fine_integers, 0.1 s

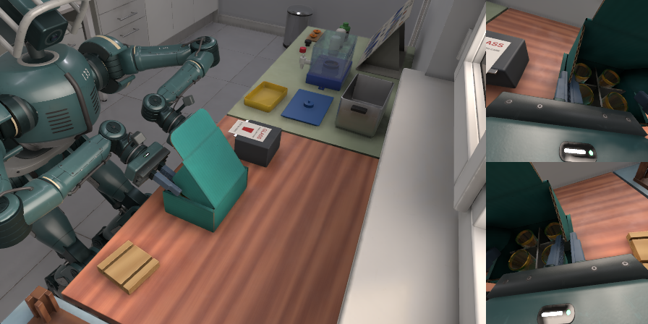R 514 -74 99, 91 1 -41, 1 -100 0, 14. L 519 89 97, 91 2 -41, 3 -100 1, 2. Base. Camera 923 -613 733, -32 70 -63, 89 45 5
51431,-7383,9853,-26318,-107,-17071,1402,51941,8873,9712,-26279,-453,-17084,204,0,0,0

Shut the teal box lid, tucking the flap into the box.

49207,-7472,11079,-26522,-953,-16778,1402,51972,8863,9719,-26166,-446,-17106,46,12,4,-4
